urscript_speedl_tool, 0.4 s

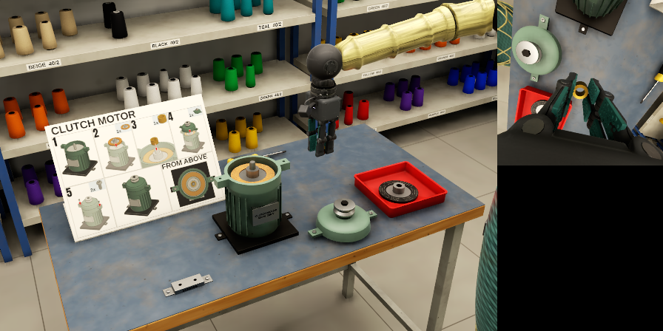R 168 711 1272, 0 100 0, -47 0 88, 22. Base. Camera 882, -2 52 86, 100 3 0

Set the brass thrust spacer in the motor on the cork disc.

speedl(in_tool([0.196, -0.018, -0.106, 0.00, 0.00, 0.00]), a=5)
rq_move(255)
set_base([0.000, 0.000, 0.000])
